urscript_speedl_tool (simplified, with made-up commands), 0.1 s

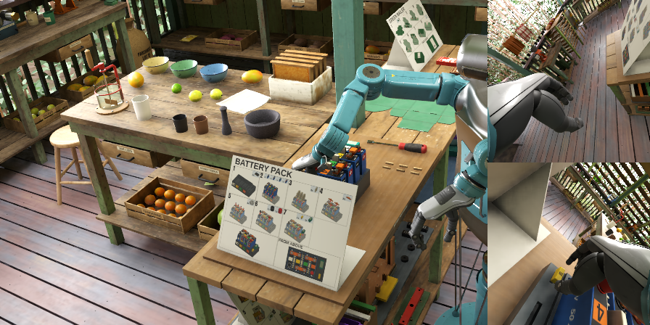R 68 1058 1568, 0 100 0, -83 -1 55, 26, tips 15 19 124, 15 75 125, 6 44 74. L 312 840 997, 0 100 0, 99 0 13, 43, tips 15 -18 125, 21 -76 126, 5 -76 126. Base. Camera 2036, -6 51 86, 99 12 0

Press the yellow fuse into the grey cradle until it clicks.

right: speedl(in_tool([0.000, 0.000, 0.000, 0.00, 0.00, 0.00]), a=5)
right: rq_move(187)
right: set_thumb([0.000, 0.000, 0.000])
right: set_index([0.000, 0.000, 0.000])
right: set_middle([0.000, 0.000, 0.000])
left: speedl(in_tool([0.000, 0.000, 0.000, 0.00, 0.00, 0.00]), a=5)
left: rq_move(141)
left: set_thumb([0.000, 0.000, 0.000])
left: set_index([0.000, 0.000, 0.000])
left: set_middle([0.000, 0.000, 0.000])
set_base([0.000, 0.000, 0.00])
